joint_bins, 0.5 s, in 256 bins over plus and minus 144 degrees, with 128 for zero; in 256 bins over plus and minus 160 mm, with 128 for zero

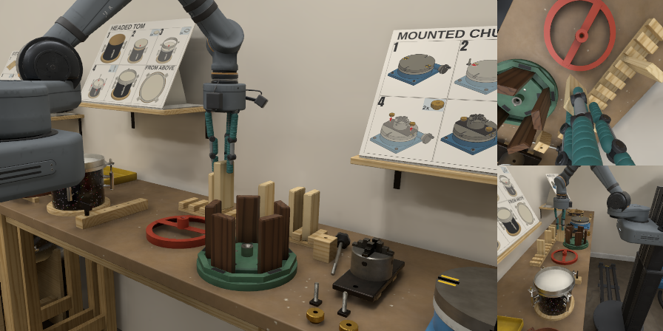R joints -34 57 34 104 -12 49 155, 534 -56 185, 0 1 -100, 21 98 1, 27. Torso joints 876. Base. Camera -251 -704 414, 79 58 -22, 59 -81 1

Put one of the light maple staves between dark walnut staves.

128 137 128 137 131 118 127 35 128 128 128 128
